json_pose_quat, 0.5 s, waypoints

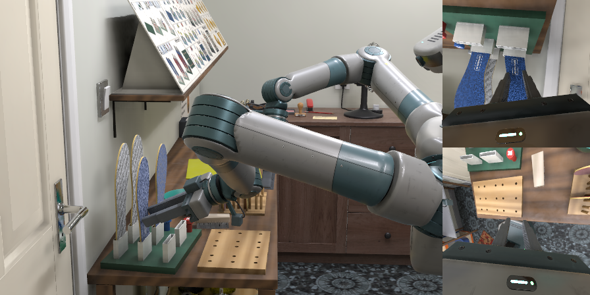R 524 -213 948, -1 38 -92, 6 -92 -38, 34. L 724 95 935, 90 0 -43, -13 95 -27, 34. Base. Camera 54 1469 1446, 33 -92 -22, -94 -34 -1
{"right": {"position": [0.524, -0.213, 0.948], "rotation": [0.195, -0.980, -0.031, -0.003], "gripper": 0.034}, "left": {"position": [0.724, 0.095, 0.935], "rotation": [0.528, -0.127, 0.836, -0.081], "gripper": 0.034}, "base": [0.000, 0.000, 0.000]}

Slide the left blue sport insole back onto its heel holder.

{"right": {"position": [0.524, -0.212, 0.948]}, "left": {"position": [0.742, 0.095, 0.926]}, "base": [0.000, 0.001, 0.000]}
